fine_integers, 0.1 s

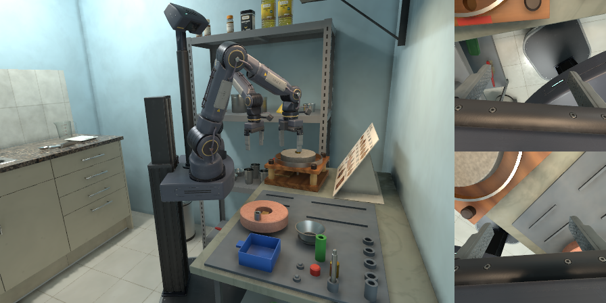R 428 -107 219, 0 1 -100, 43 -90 0, 110. L 287 73 186, 0 0 -100, -63 -78 0, 110. Base. Camera 180 -1244 503, -2 97 -25, 100 1 -5
42755,-10716,21894,-30598,-6927,-75,11000,28749,7328,18648,-29615,10447,65,11000,0,0,0

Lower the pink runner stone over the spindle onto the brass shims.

40486,-15832,20869,-30052,-8989,-56,11000,28861,2242,18111,-28772,12624,-88,11000,-15,-12,1
